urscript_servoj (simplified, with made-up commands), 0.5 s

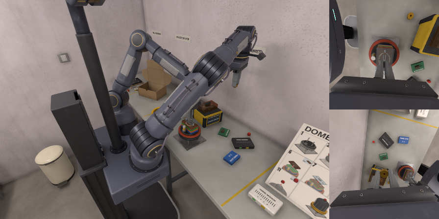R joints -4 42 25 46 -36 101 -88, 579 -171 1202, 0 0 -100, -95 -31 0, 24. L joints -39 42 7 98 -22 58 -31, 371 -73 1019, 0 0 -100, 100 0 0, 5. Torso joints 573. Base. Camera -90 -644 1548, 40 74 -54, 86 -51 -7
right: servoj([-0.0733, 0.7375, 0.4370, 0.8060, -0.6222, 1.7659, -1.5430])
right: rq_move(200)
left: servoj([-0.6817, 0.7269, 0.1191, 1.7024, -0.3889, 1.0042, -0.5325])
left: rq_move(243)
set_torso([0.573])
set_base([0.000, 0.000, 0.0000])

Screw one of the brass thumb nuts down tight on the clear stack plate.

right: rq_move(253)
left: servoj([-0.6788, 0.7416, 0.1143, 1.7135, -0.3961, 0.9789, -0.5278])
left: rq_move(254)
